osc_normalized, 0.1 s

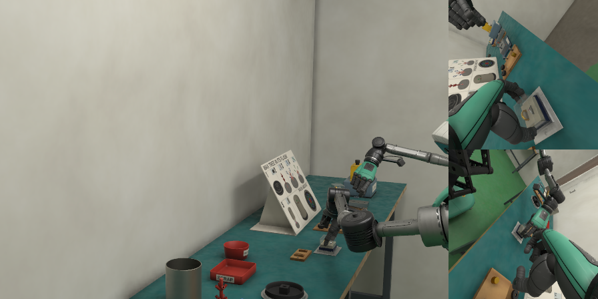R 502 -420 153, 30 8 -95, -11 99 5, 15, tips 17 26 106, 17 68 108, 7 43 74, -10 40 66, -22 39 59. L 550 -190 43, 33 3 -94, -9 100 0, 55, tips 15 -10 124, 24 -81 125, 6 -81 125, -9 -40 59, -21 -39 54. Base. Camera -75 1787 696, 46 -87 -16, -88 -47 1

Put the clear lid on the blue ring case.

[0.000, 0.000, 0.000, 0.000, 0.000, 0.000, 0.68, 0.000, 0.000, 0.000, 0.000, 0.000, 0.000, 0.000, 0.000, 0.000, 0.000, 0.000, 0.000, 0.000, 0.000, 0.000, 0.000, 0.000, 0.016, 0.000, 0.000, 0.000, 0.15, 0.000, 0.000, 0.000, 0.000, 0.000, 0.000, 0.000, 0.000, 0.000, 0.000, 0.000, 0.000, -0.002, -0.006, -0.008, 0.000, 0.000, 0.000]
